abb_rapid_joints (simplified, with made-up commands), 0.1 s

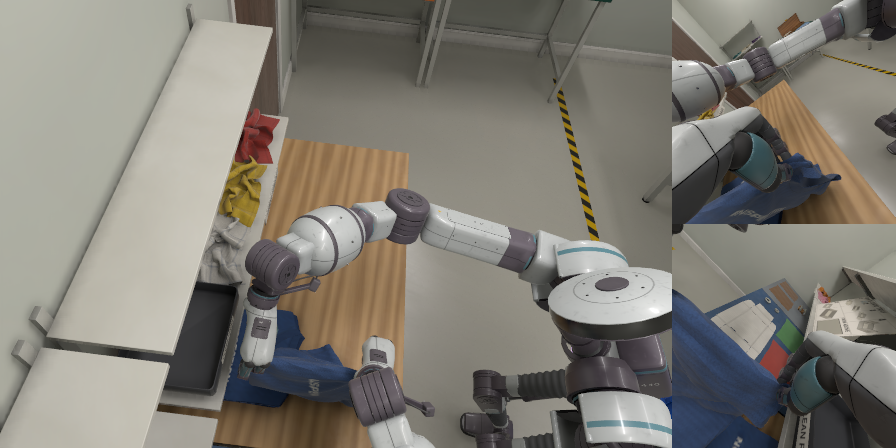R joints 131 12 -68 63 98 -77 -44, 884 132 1112, 25 0 -97, -2 100 0, 0, tips 21 50 152, 30 68 155, 6 66 152. L joints 129 53 -65 111 118 -81 -27, 616 132 1103, 4 0 -100, 0 100 0, 3, tips 23 -49 152, 30 -72 154, 6 -72 154. Torso joints 292. Base. Camera 731 522 2194, 1 -59 -81, -99 -10 7
T_ROB_R: MoveAbsJ [131.3,11.8,-67.6,62.9,98.1,-76.8,-43.5], v10, fine, tool0;
T_ROB_R: g_MoveTo 0.0;
T_ROB_R: Set_thumb [21.0,49.8,151.7];
T_ROB_R: Set_index [30.2,68.5,154.9];
T_ROB_R: Set_middle [5.8,66.3,152.4];
T_ROB_L: MoveAbsJ [128.8,53.5,-64.7,111.2,118.4,-81.4,-27.4], v10, fine, tool0;
T_ROB_L: g_MoveTo 2.6;
T_ROB_L: Set_thumb [22.8,-49.0,151.6];
T_ROB_L: Set_index [29.9,-71.9,154.2];
T_ROB_L: Set_middle [6.0,-72.0,153.6];
Set_torso [292.4];
Set_base [0.0,0.0,0.0];

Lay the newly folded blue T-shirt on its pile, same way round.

T_ROB_R: MoveAbsJ [131.2,10.7,-68.9,62.6,98.1,-75.2,-43.1], v150, fine, tool0;
T_ROB_R: Set_thumb [23.6,69.2,144.2];
T_ROB_R: Set_index [29.2,51.7,147.9];
T_ROB_R: Set_middle [6.2,62.9,150.6];
T_ROB_L: MoveAbsJ [127.7,55.4,-64.6,111.5,118.4,-81.5,-29.3], v150, fine, tool0;
T_ROB_L: g_MoveTo 0.0;
T_ROB_L: Set_thumb [23.8,-67.8,144.4];
T_ROB_L: Set_index [29.1,-57.4,148.8];
T_ROB_L: Set_middle [6.6,-65.3,150.5];
Set_torso [289.8];
Set_base [0.0,-0.1,0.0];
